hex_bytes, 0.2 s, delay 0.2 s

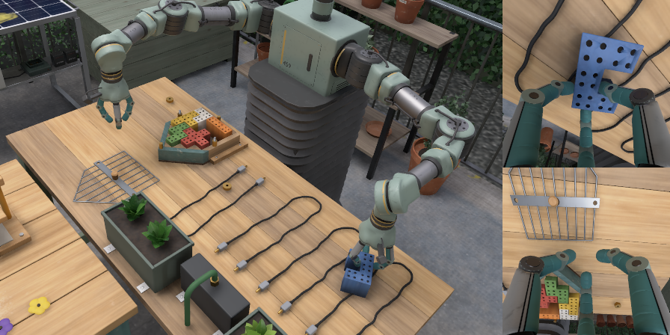R -341 902 1190, 0 100 0, -31 0 95, 34, tips 0 -25 146, 21 12 147, -22 13 147. L 388 993 773, 0 100 0, -91 0 -41, 38, tips 0 27 146, 23 -14 146, -24 -15 147. Base. Camera 1053, 5 67 74, 100 -8 0

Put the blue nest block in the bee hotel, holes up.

800800800800800800C2D8008008008008008008008008007E580370F800800800D798008008008008008007FC80E809800800800
